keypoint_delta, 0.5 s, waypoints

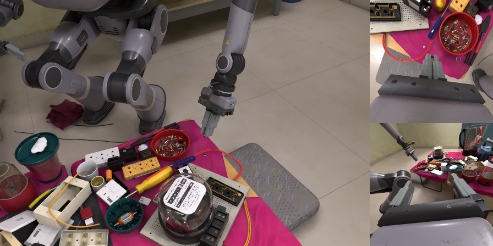R -560 443 783, 84 22 -50, -51 -3 -86, 94. L 35 609 631, -32 90 -31, -69 0 72, 6. Camera 948, -3 67 74, 100 5 0

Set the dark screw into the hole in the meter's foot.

L521485319535499463539499485
